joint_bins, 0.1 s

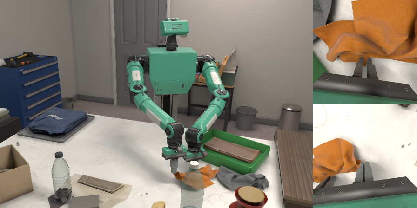R joints 79 4 -89 31 -99 73 13, 829 -114 881, 13 0 -99, 25 -97 3, 2. L joints 72 0 -90 40 -104 80 -127, 734 16 813, -1 6 -100, 19 -98 -6, 12. Torso joints 673. Base. Camera 2027 -377 1687, -93 13 -35, 13 99 2

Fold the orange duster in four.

128 128 128 128 128 128 128 0 128 130 128 131 128 127 129 18 128 128 128 128
